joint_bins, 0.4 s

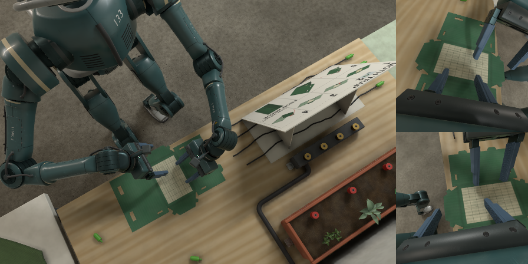R joints 44 47 -49 117 -107 72 -27, 436 -103 849, 21 54 -82, 98 -17 13, 100. L joints 54 4 -39 65 -106 88 -62, 528 -55 848, -14 -67 -73, -98 20 0, 60. Torso joints 321. Base. Camera 688 -131 1865, -22 19 -96, 65 76 0

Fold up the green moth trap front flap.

124 128 126 125 125 123 124 232 124 126 125 119 127 121 120 139 128 128 128 128
